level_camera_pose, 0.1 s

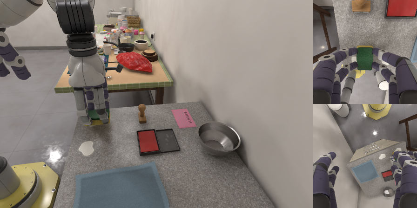R -356 176 260, 0 100 0, 20 0 98, 202, tips 30 -117 235, 29 116 235, -29 116 235, -29 -116 235. L -212 420 528, 2 100 0, 18 -1 -98, 51, tips 29 38 234, 29 -38 234, -29 -38 234, -29 39 234. Camera 1352, 2 57 82, 100 -4 0
R411544315500600500520500598202t500500500i500500500m500500500r500500500 L447605382502600500518499402051t500500500i500500500m500500500r500500500

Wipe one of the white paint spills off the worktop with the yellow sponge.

L439606388500600500517500402035t500497500i500504499m500503500r500496499
